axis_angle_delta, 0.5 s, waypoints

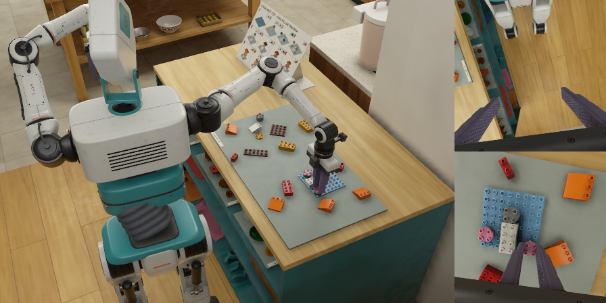R -62 -611 844, 0 0 -100, -99 -14 0, 24. L 440 -6 1171, 0 0 -100, 0 100 0, 128. Base. Camera -1179 69 2165, 71 -22 -67, -32 -95 -3

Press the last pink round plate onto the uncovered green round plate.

right position: 0.0 0.0 -1.1; gripper: 0.0
left position: 0.0 0.0 0.0
base: 0.0 0.0 0.0
